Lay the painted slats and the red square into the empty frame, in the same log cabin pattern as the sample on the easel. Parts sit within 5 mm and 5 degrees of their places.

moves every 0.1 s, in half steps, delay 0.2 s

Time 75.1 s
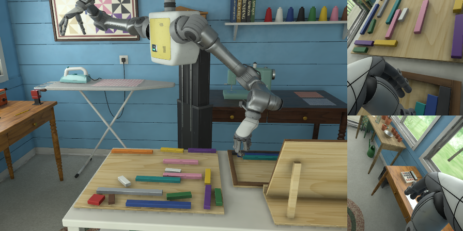C518 R357515680500600500416500446104t509490633i525612635m507613635r489613631e379502773 L573637540523596517578472556029t515472634i525427636m507427635r489456572e598576625

L460502500498538506500
L460502500499538504500
L460502500499540504500
L463500500498540506500e509490467
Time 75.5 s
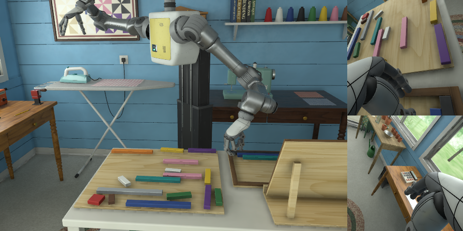C518 R357515680500600500416500446104t509490633i525612635m507613635r489613631e379502773 L564637540523597508591475532029t515472634i525427636m507427635r489456572e598576621

L463502500500538507500
L463502500501538506500
L461502499501538506500
L460502498501540506500
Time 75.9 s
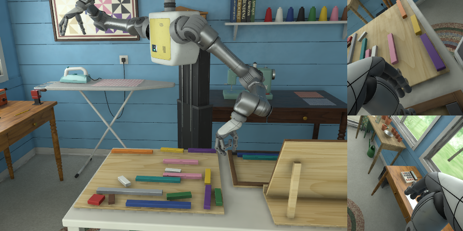C518 R357515680500600500416500446104t509490633i525612635m507613635r489613631e379502773 L556637539521598502598479505029t515472634i525427636m507427635r489456572e599575614

L460502500501540506500
L460500500501538506500
L463502500501538506500
L461502499501540506500
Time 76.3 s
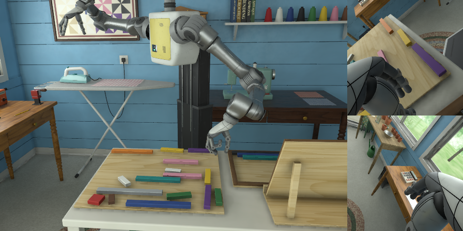C518 R357515680500600500416500446104t509490633i525612635m507613635r489613631e379502773 L547637539517598496596482477029t515472634i525427636m507427635r489456572e598575606

L461502499502540504500
L461502499502538504500
L461500499504538505500e480504453
L461500499504540505500e477504453
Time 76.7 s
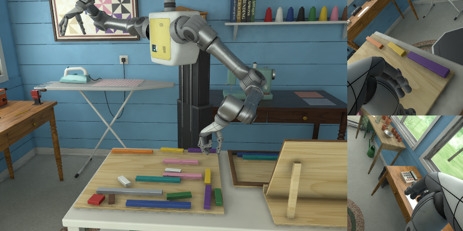C518 R357515680500600500416500446104t509490633i525612635m507613635r489613631e379502773 L538637538513599493586485450029t515472634i525427636m507427635r489456572e595575596

L461502499504540505500
L461502499502538504500
L461502499503538502500
L462500497505538504500
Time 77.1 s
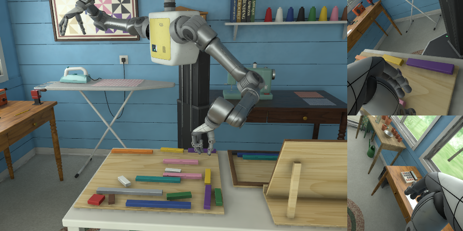C518 R357515680500600500416500446104t509490633i525612635m507613635r489613631e379502773 L530637538507599492568490428029t515472634i525427636m507427635r489456572e590576587

L462500497505538504500
L461502499503540502500
L460502498503540502500
L460504498506538502500e466484438
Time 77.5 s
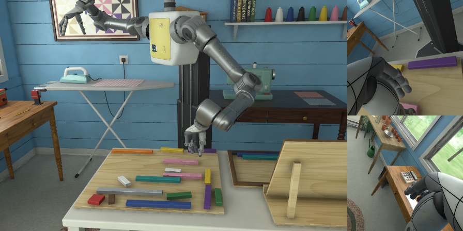C518 R357515680500600500416500446104t509490633i525612635m507613635r489613631e379502773 L521637537503600494545493411029t515472634i525427636m507427635r489456572e584576576

L461508499506538502500e463484438
L460510498504540501500e460482439
L461512499504540501500e456482441
L464512498504538501500e456476441
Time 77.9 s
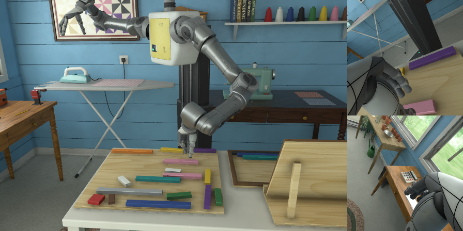C518 R357515680500600500416500446104t509490633i525612635m507613635r489613631e379502773 L512639537501600497518497402029t515472634i525427636m507427635r489456572e576573564

L471512499504532501500e461478449
L481508499504524501500
L490506500502516501500
hold
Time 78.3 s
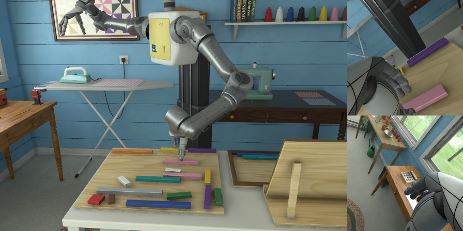C518 R357515680500600500416500446104t509490633i525612635m507613635r489613631e379502773 L506641536500600500494500400029t515472634i525427636m507427635r489456572e568570554

hold
hold
hold
L500510500
L502520501
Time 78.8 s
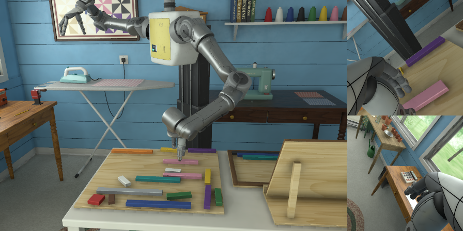C518 R357515680500600500416500446104t509490633i525612635m507613635r489613631e379502773 L506641536500600500491500400029t515472634i525427636m507427635r489456572e567570553

L502524501
L500522503
L500514503
hold
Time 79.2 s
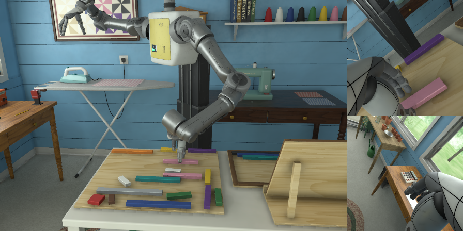C518 R357515680500600500416500446104t509490633i525612635m507613635r489613631e379502773 L505645536500600500491500400029t515472634i525427636m507427635r489456572e566571554

hold
Li500503500m500501501
Lt501496501i500506500m500504501
Li500506500m500505500
Lt501496500i500505499m500506499
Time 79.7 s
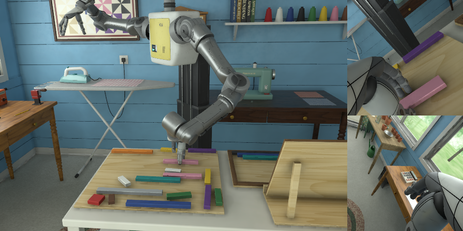C518 R357515680500600500416500446104t509490633i525612635m507613635r489613631e379502773 L505646536500600500491500400027t515471634i526428636m507427636r489456572e565572554

Li500502499m500502499
Lt500495498i500503499m500502499r500500498
L502498501i500502500r500500497
L502486501t500495499r500500497
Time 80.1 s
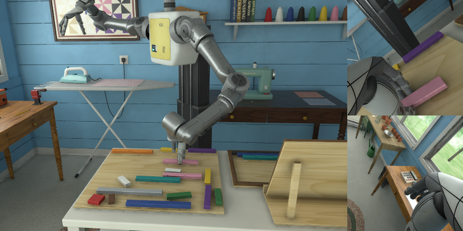C518 R357515680500600500416500446104t509490633i525612635m507613635r489613631e379502773 L505646536500600500491500400020t515468634i526433635m507432635r489456572e566572554

L503472500r500500497
L511464498500494500500r500499497
L526464499497488500500t500496499
L548472495494478501500
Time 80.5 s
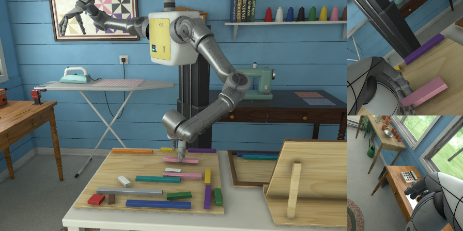C518 R357515680500600500416500446104t509490633i525612635m507613635r489613631e379502773 L506642536500600500492500400019t516467634i526433636m507432635r489456567e568569553

L568484492493468500500
L583494489493464500500e572474540
L588500488491464499500e570476546
L588502488491464499500
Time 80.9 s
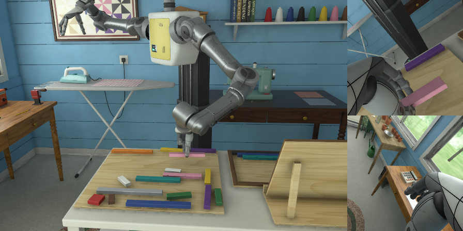C518 R357515680500600500416500446104t509490633i525612635m507613635r489613631e379502773 L517636534501600495510495401019t516467634i526433636m507432635r489455566e581563559

L588502488490464497500
L588502488491464496500
L590502489491464496500
L591502487491464496500
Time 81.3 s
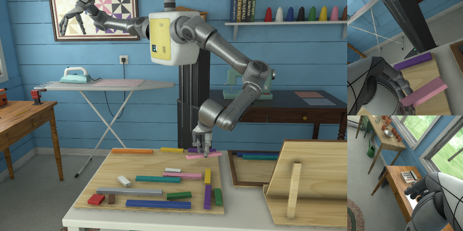C518 R357515680500600500416500446104t509490633i525612635m507613635r489613631e379502773 L535636531504599490536489407019t516467634i526433636m507432635r489455566e594558570

L591502487492464494500e539482548
L588502488492464494500
L589502486492464494500
L589502486492464494500
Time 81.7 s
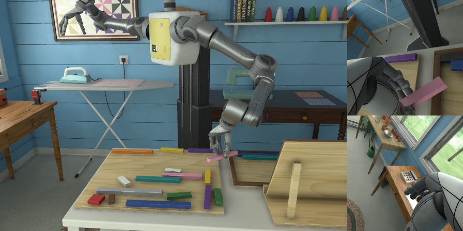C518 R357515680500600500416500446104t509490633i525612635m507613635r489613631e379502773 L554636528510599486558483420019t516467634i526433636m507432635r489455566e603555580

L588502485493464492500
L587502487493464492500
L587502487493464492500
L589504486494464491500
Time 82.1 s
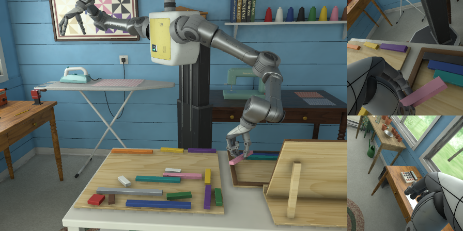C518 R357515680500600500416500446104t509490633i525612635m507613635r489613631e379502773 L573636525519597486576477439019t516467634i526433636m507432635r489455566e607552587

L588506485494464491500
L589510486496464492500
L587514487497464490500i499503499e503502510
L582516486497464490500
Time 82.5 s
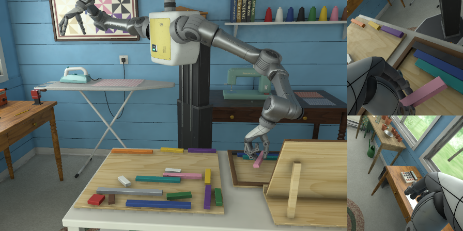C518 R357515680500600500416500446104t509490633i525612635m507613635r489613631e379502773 L592637521527595488588470462019t516467634i526433636m507432635r489455566e609550590

L574516487497466490500
L554512490497474490500
L534508495498484493500
L516504499498492496500
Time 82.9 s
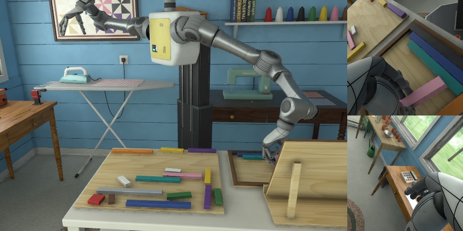C518 R357515680500600500416500446104t509490633i525612635m507613635r489613631e379502773 L609640519535594495592465486019t516468634i525433636m507432635r489455566e609552590

hold
hold
hold
L500514500500498500500
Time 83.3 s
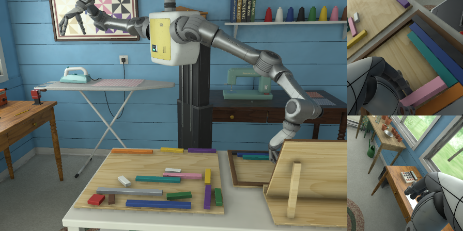C518 R357515680500600500416500446104t509490633i525612635m507613635r489613631e379502773 L612640518537593496592462491019t516468634i525433636m507432635r489455566e609552590

L498524499502496501500
L498524499502496501500
L500516500500498500500
hold
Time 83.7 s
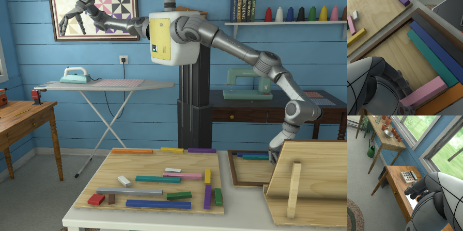C518 R357515680500600500416500446104t509490633i525612635m507613635r489613631e379502773 L611643518537593498593463493019t516468634i525433636m507432635r489455566e607554589

L500504503
hold
hold
L500500503t500497500m500501500
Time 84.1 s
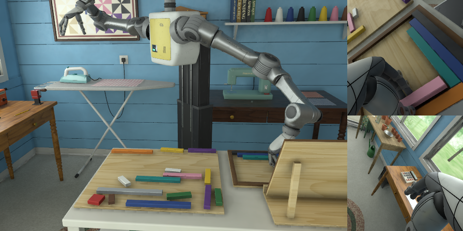C518 R357515680500600500416500446104t509490633i525612635m507613635r489613631e379502773 L612645518537593498592463493019t516468634i525433636m507432635r489455566e607555589

L504500505t500499500i500501500
L504500505t500500499i500499500m500499500
L504500505t500500499
L503498502t500501500i500499500m500499500
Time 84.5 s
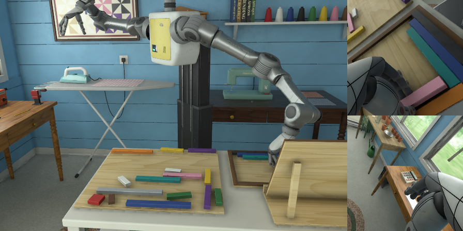C518 R357515680500600500416500446104t509490633i525612635m507613635r489613631e379502773 L612645519537593498592463493020t515468634i526433636m507432635r489455566e607554589

L506496502i500499500m500499500
L512496501t499503500i500495500m500496500r500500501
L517500500r500501503
L516502499r500501504
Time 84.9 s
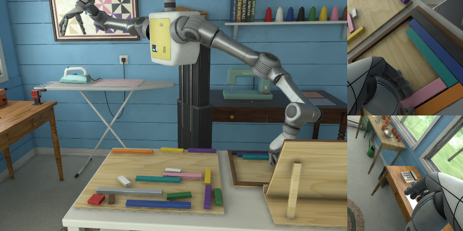C518 R357515680500600500416500446104t509490633i525612635m507613635r489613631e379502773 L613644519537593498592463493022t515469634i526431636m507431635r489455566e607554589

L510502500
Lr500500501
hold
L496502502
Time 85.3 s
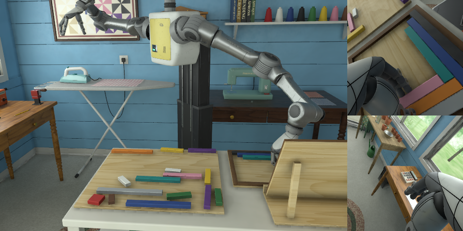C518 R357515680500600500416500446104t509490633i525612635m507613635r489613631e379502773 L615644518537593498593463493029t515472634i526426636m507426635r489456570e607554589

L493500502m499501500
L493490502
L496480502r500500501
L491474506499506502500
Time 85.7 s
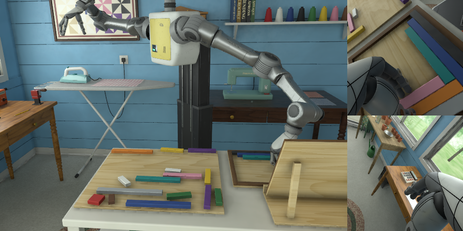C518 R357515680500600500416500446104t509490633i525612635m507613635r489613631e379502773 L614643519537593498592462493029t515472634i526427636m507427635r489456570e608553589

L483474513500514503500
L468482524501524506500
L452490532501530508500e511494523
L440496538503534510500r500500501e508498523
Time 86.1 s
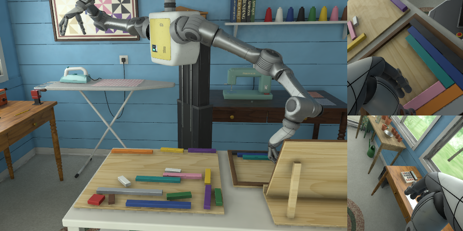C518 R357515680500600500416500446104t509490633i525612635m507613635r489613631e379502773 L610638521535593494592464484029t515472634i526427636m506427635r489456571e610550592

L434500539503536510500e507498518
L433502540504538508500e507496515
L435502542506538509500
L433502540506538509500
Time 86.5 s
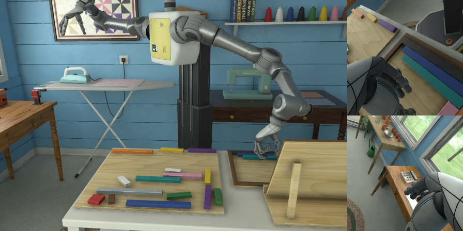C518 R357515680500600500416500446104t509490633i525612635m507613635r489613631e379502773 L596637528528595488587470460029t515472634i526427636m506427635r489456572e612550597

L433502540506536509500
L432500539506536509500
L432502539507536508500
L433502538507538508500
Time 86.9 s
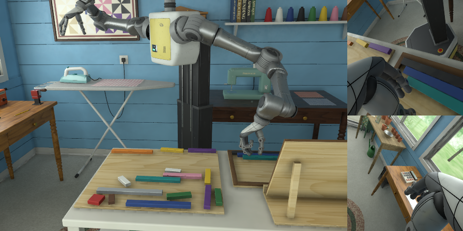C518 R357515680500600500416500446104t509490633i525612635m507613635r489613631e379502773 L582637536518597485574476437029t515472634i526427636m506427635r489456572e612549597

L434502539509538509500e492506484
L434502539510536507500
L433502538508536506500
L433502538508536506500
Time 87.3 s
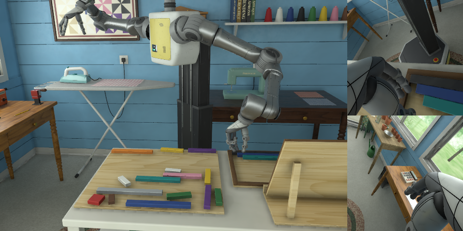C518 R357515680500600500416500446104t509490633i525612635m507613635r489613631e379502773 L567637544510599486556483419029t515472634i526427636m506427635r489456572e611550594

L433502538509536504500
L433504538509536504500
L433506538509538504500
L433508538510538503500e468526459
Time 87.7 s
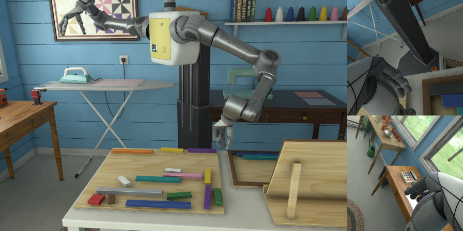C518 R357515680500600500416500446104t509490633i525612635m507613635r489613631e379502773 L552638552504599490532489406029t515472634i526427636m506427635r489456572e607552587

L433512538510536503500
L435514534510536503500
L443514530509534501500
L459510522507526500500
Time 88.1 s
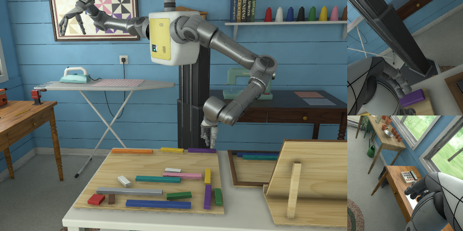C518 R357515680500600500416500446104t509490633i525612635m507613635r489613631e379502773 L538640560500600496506496400029t515472634i526427636m506427635r489456572e600558578

L475508514506518499500
L490504507
L498502503
hold
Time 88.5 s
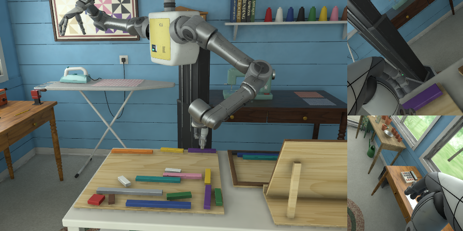C518 R357515680500600500416500446104t509490633i525612635m507613635r489613631e379502773 L531641563501600500491500400029t515472634i526427636m506427635r489456572e594562573

hold
L502512501
L500522503500502500500
L500526503
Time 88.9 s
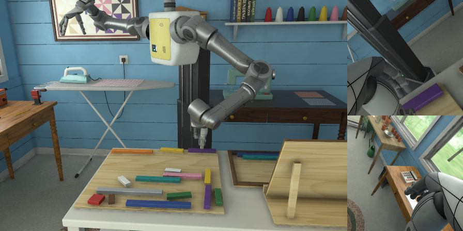C518 R357515680500600500416500446104t509490633i525612635m507613635r489613631e379502773 L532642563500600500492500400029t515472634i526427636m506427635r489456572e594562573

L502522501
L503514500
hold
hold
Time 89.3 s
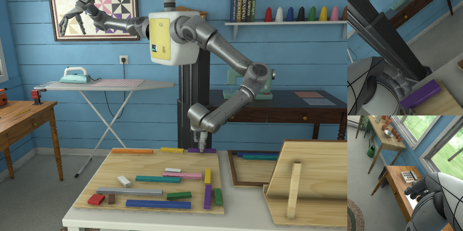C518 R357515680500600500416500446104t509490633i525612635m507613635r489613631e379502773 L532646564501600500491500400029t515472634i526427636m506427635r489456572e593564573

hold
Lt500498501i500504500m500504500
Lt501496501i500506500m500505500
Lt501495500i500506500m500505500
Lt501494500i500505500m500505500
Lt500495499i500503499m500502499r500500499
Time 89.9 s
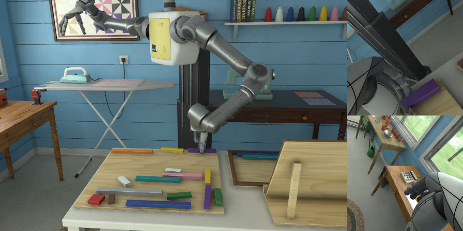C518 R357515680500600500416500446104t509490633i525612635m507613635r489613631e379502773 L532646564501600500491500400022t515469635i526431636m506431635r489456572e593564573

Lr500500497
L500494500t500495498
L500478500r500500497
L503466500499496502500t500496499r500500497
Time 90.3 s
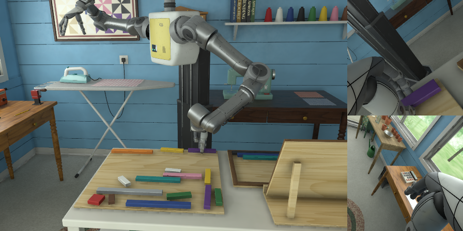C518 R357515680500600500416500446104t509490633i525612635m507613635r489613631e379502773 L532646564501600500491500400019t516468635i526433635m506432635r489456570e593564573

L507462500499490502500
L513468499497480500500e526482519
L519480494497470500500
L526490492497464500500
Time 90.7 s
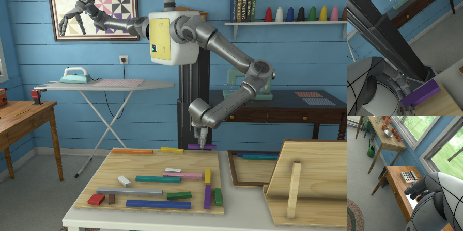C518 R357515680500600500416500446104t509490633i525612635m507613635r489613631e379502773 L532638563500600499496499400019t516468634i526433635m506432635r489456566e597560575

L530498490496462499500
L531502488494460498500
L529502487494460498500
L528502488496460499500
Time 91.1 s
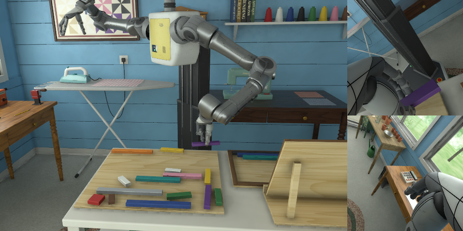C518 R357515680500600500416500446104t509490633i525612635m507613635r489613631e379502773 L537636561501600497521497402019t516467634i526433635m506432635r489456566e603557583

L530502490496462499500
L530502490494462498500
L530502490495460496500e517496547
L530502490495460496500e515500548
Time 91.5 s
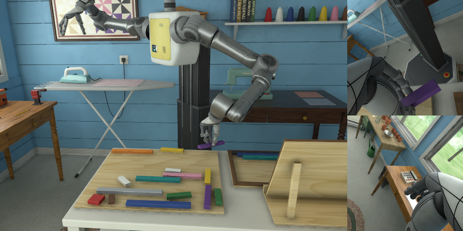C518 R357515680500600500416500446104t509490633i525612635m507613635r489613631e379502773 L543636558504600494548493413019t516467634i526433635m506432635r489456566e607556592

L528502488495462496500
L528502488495462496500
L529502487497460498500
L529502487497460498500
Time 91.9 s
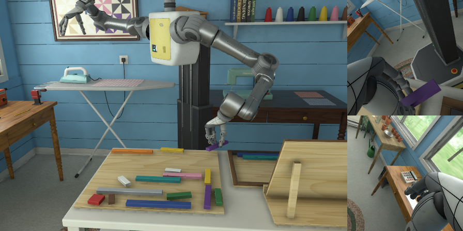C518 R357515680500600500416500446104t509490633i525612635m507613635r489613631e379502773 L549636555508599493571489430019t516467634i526433635m506432635r489456566e610556601

L529502487495462496500
L530502490496462495500
L528502488496462495500
L529502487498460496500
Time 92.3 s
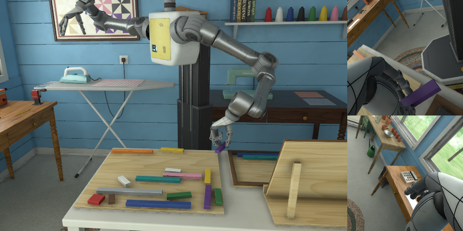C518 R357515680500600500416500446104t509490633i525612635m507613635r489613631e379502773 L556636552513599493588486454019t516467634i526433635m506432635r489456566e611556608

L529502487498460496500
L529502487498462496500
L529502487499462494500e502500528
L529502487499460494500e501500526
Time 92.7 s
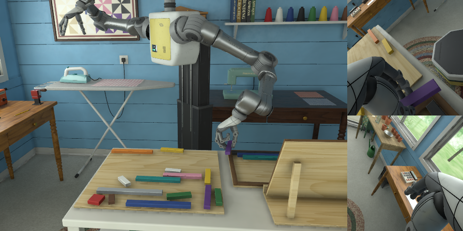C518 R357515680500600500416500446104t509490633i525612635m507613635r489613631e379502773 L562636550517598497597482481019t516467634i526433635m506432635r489456566e612556614

L529502487499460494500
L529502487499462494500
L529502487499462494500
L529502487501462496500
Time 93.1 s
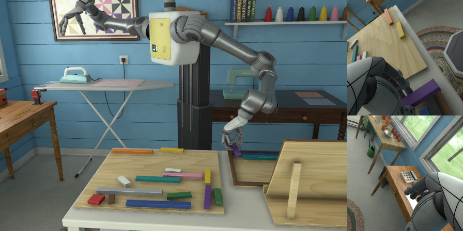C518 R357515680500600500416500446104t509490633i525612635m507613635r489613631e379502773 L568636547521598503597479509019t516467634i526433635m506432635r489456566e612556618

L529502487501460496500
L531502485501460496500
L529502487501460496500
L531502485501462496500
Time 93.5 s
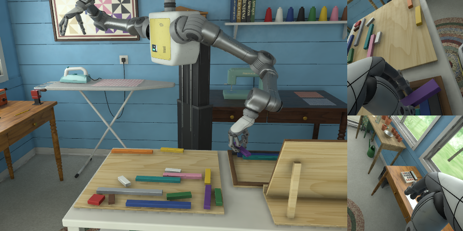C518 R357515680500600500416500446104t509490633i525612635m507613635r489613631e379502773 L574636544523597510590475536019t516467634i526433635m506432635r489456566e612555621

L531502485501462496500
L531502485504462495500
L531502485504460495500
L531502485502460497500e498504503
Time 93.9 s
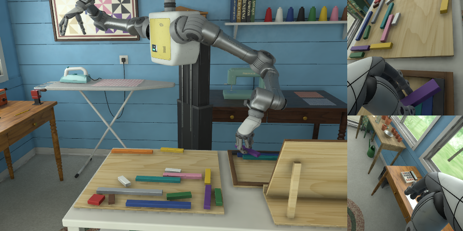C518 R357515680500600500416500446104t509490633i525612635m507613635r489613631e379502773 L580636542522596518575472559019t516467634i526433635m506432635r489456566e613555622

L531502485502462497500e489522512
L531502485502462497500e478540513
L529506487504462495500e471550513
L531510488505460496500e466554510
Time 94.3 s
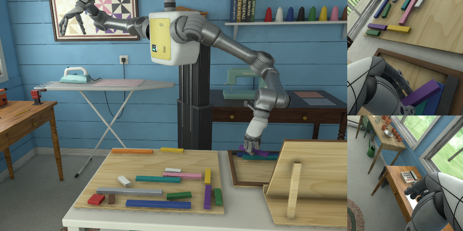C518 R357515680500600500416500446104t509490633i525612635m507613635r489613631e379502773 L586636539518595526555469577019t516467634i526433635m506432635r489456566e610560623

L532514486505460496500e469546502
L531514485504462498500e467544498
L529514487504462498500e469538495
L524514491504468498500e472534494
